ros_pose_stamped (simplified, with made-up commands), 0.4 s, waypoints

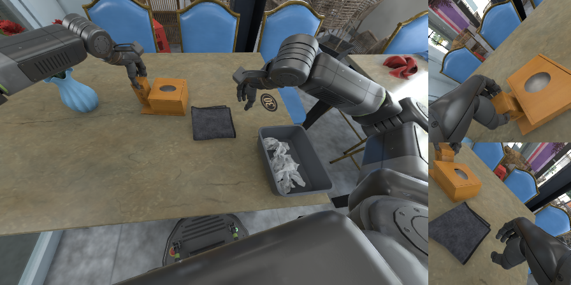R 467 -239 147, -1 0 -100, 100 0 -1, 30, tips 15 24 124, 21 69 125, 4 69 125, -13 69 122, -28 71 109. L 697 107 122, 0 1 -100, -94 34 0, 44, tips 15 -15 124, 21 -74 125, 4 -74 125, -13 -74 121, -27 -88 110. Base. Camera 140 -22 498, 48 -17 -86, -27 -96 4
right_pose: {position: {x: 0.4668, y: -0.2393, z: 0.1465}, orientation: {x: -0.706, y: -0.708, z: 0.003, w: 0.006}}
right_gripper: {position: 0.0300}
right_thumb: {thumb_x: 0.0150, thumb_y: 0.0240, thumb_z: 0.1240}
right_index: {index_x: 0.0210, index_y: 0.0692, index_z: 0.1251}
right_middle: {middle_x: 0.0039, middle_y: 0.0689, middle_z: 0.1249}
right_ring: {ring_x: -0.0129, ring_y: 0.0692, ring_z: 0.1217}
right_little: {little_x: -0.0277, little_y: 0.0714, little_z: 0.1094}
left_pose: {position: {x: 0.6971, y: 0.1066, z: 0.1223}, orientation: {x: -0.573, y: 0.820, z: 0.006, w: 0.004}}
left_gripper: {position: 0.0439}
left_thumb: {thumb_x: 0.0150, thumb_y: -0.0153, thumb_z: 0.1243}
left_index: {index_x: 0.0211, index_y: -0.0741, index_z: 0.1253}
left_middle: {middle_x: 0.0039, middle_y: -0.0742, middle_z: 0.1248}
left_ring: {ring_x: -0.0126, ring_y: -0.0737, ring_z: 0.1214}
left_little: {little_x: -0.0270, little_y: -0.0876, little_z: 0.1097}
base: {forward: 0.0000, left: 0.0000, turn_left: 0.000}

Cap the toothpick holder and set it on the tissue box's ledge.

right_pose: {position: {x: 0.4667, y: -0.2393, z: 0.1464}, orientation: {x: -0.706, y: -0.708, z: 0.003, w: 0.005}}
right_gripper: {position: 0.0299}
right_thumb: {thumb_x: 0.0151, thumb_y: 0.0239, thumb_z: 0.1240}
right_index: {index_x: 0.0210, index_y: 0.0688, index_z: 0.1251}
right_middle: {middle_x: 0.0039, middle_y: 0.0684, middle_z: 0.1249}
right_ring: {ring_x: -0.0128, ring_y: 0.0694, ring_z: 0.1217}
right_little: {little_x: -0.0276, little_y: 0.0716, little_z: 0.1094}
left_pose: {position: {x: 0.7034, y: 0.1023, z: 0.1221}, orientation: {x: -0.574, y: 0.819, z: 0.004, w: 0.006}}
left_gripper: {position: 0.0293}
left_thumb: {thumb_x: 0.0159, thumb_y: -0.0515, thumb_z: 0.1138}
left_index: {index_x: 0.0205, index_y: -0.0551, index_z: 0.1207}
left_middle: {middle_x: 0.0039, middle_y: -0.0631, middle_z: 0.1219}
left_ring: {ring_x: -0.0123, ring_y: -0.0672, ring_z: 0.1201}
left_little: {little_x: -0.0270, little_y: -0.0884, little_z: 0.1097}
base: {forward: 0.0001, left: 0.0001, turn_left: 0.000}
